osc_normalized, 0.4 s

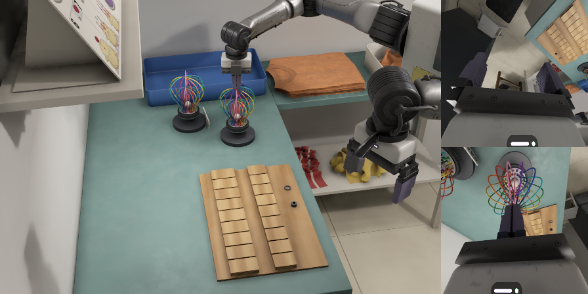R 315 -600 1040, 0 -1 -100, -77 64 -1, 1. L 620 211 1327, 0 0 -100, 0 -100 0, 94. Base. Camera 1278 666 1976, -46 -65 -60, -80 59 -3

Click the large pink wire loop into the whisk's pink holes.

[0.010, -0.008, 0.071, 0.000, 0.000, 0.000, 0.99, 0.000, 0.000, 0.000, 0.000, 0.000, 0.000, -1.00, 0.000, 0.000, 0.000]
